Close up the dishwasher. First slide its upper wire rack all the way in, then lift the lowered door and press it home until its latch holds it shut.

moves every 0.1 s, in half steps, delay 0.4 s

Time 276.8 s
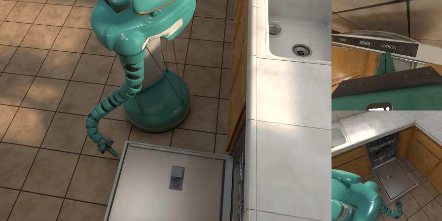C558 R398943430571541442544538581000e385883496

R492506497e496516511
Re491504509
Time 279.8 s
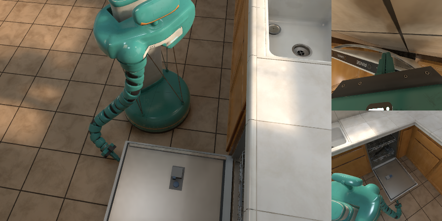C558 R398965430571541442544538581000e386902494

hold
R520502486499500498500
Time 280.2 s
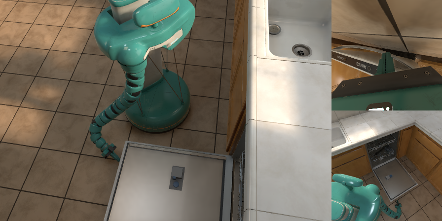C558 R398965430571541442544538581000e386906495

R556508459500496496500
R546500467503496496500
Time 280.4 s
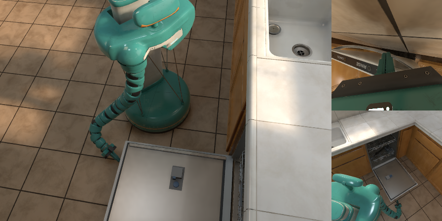C558 R398965430571541442544538581000e386906495

R532490475504494498500
R518478487504492498500
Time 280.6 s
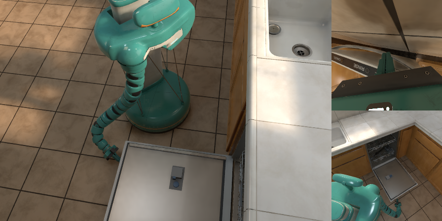C558 R403966427572540442545538581000e388907494

R505466496506492499500
R496450500506490499500
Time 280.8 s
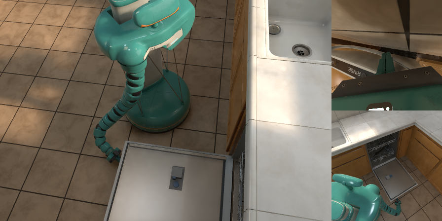C558 R409967422573538444544537582000e391909491

R492430497506488499500
R493408495506488499500
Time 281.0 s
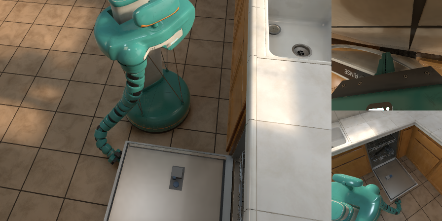C558 R412966420575539446542535584000e393909489

R495390494506486499500
R499382494507486501500
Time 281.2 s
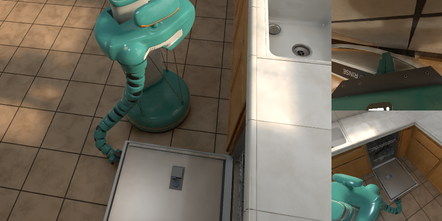C558 R412962420576540450539533586000e393908489

R504380494507486501500e463442493
R507378492505488502500e459430498
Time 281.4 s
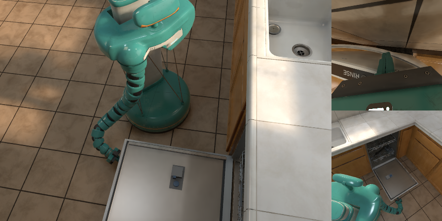C558 R411954420579541454536531588000e391906489

R512378492504490503500e458422500
R519376493502494504500e462420505
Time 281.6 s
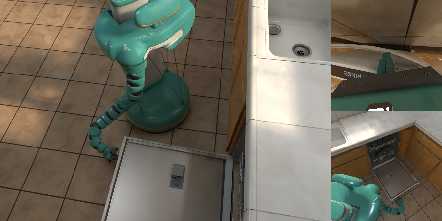C558 R411946419580542457533529590000e389902490

R523376493499494503500e470428503
R529376495496496500500e479442502
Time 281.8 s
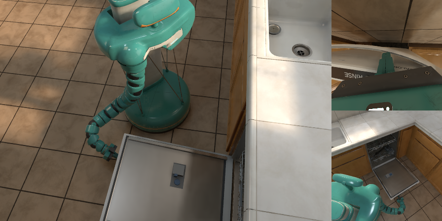C558 R411931419582544464527526593000e386897490

R531378496495498498500
R535378499492498497500
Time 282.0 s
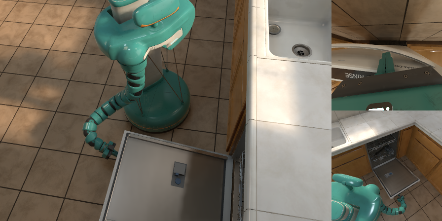C558 R413919418582546466524525594000e382889491

R538380497489500496500
R543382497488500495500
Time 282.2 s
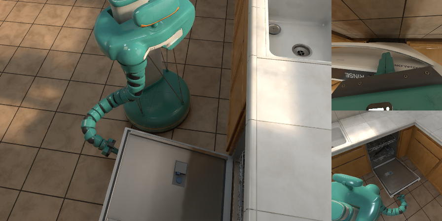C558 R415907418582547468523525594000e378881492

R547384497488498493500
R551384495485496492500e494472478
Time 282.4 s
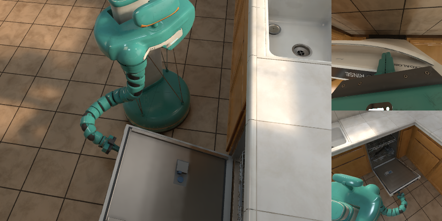C558 R419895418582547467522527594000e377876492

R555386493485496492500
R558388492486494494500
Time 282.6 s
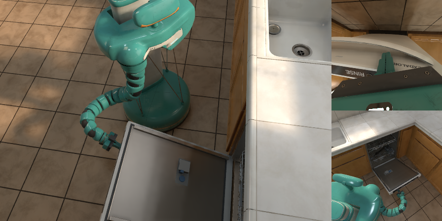C558 R423883417583545465523530593000e375871492

R560390491488492493500
R566390490488492493500
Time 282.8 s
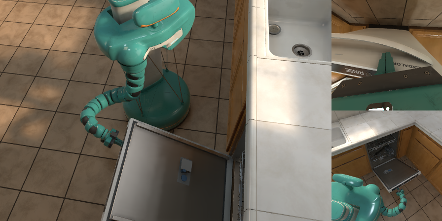C558 R428871416584541464523533592000e374866491

R568392489486490494500
R570394488485488492500
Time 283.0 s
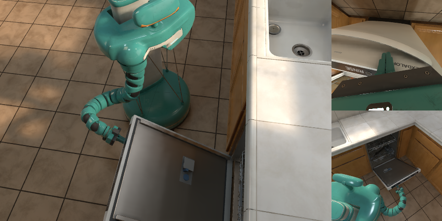C558 R434860415585538464522537590001e374863488

R574396488487488491500
R578398487488488493500
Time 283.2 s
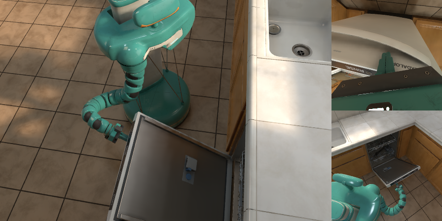C558 R440850414587535465520540590000e373858483

R582400487488488493500
R584404486486490494500
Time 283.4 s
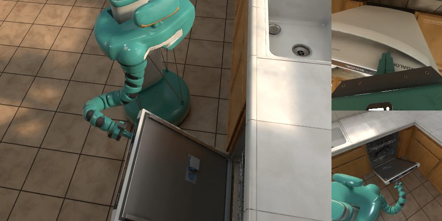C558 R447840413588533466518543588000e373852477

R586408485486490494500
R591410485486492494500
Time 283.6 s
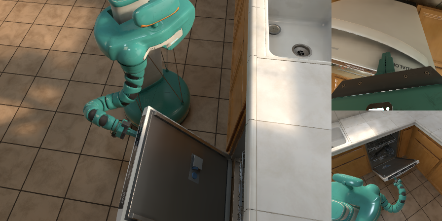C558 R455830411590531468515546588000e374846470

R592414484487494495500
R595416485486494494500
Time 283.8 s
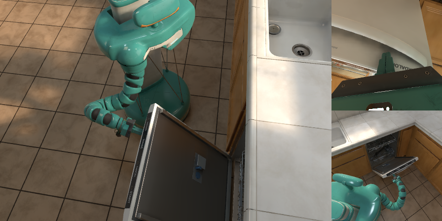C558 R464821409591529471512548587000e376840462

R599420483486494494500
R601424484486496494500e586474416
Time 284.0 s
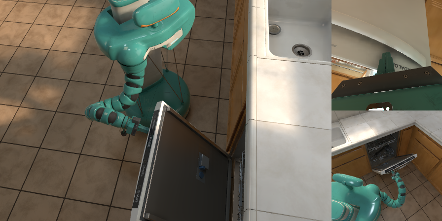C558 R473813408592527473510552585000e380833454

R605426482486498494500e598482414
R607430482486498494500e604478430
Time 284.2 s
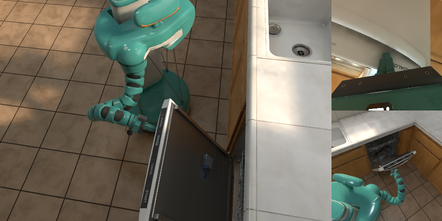C558 R482805406593526473509555583000e386826448

R608434481486500494500e611478440
R611440482488500493500e619482447
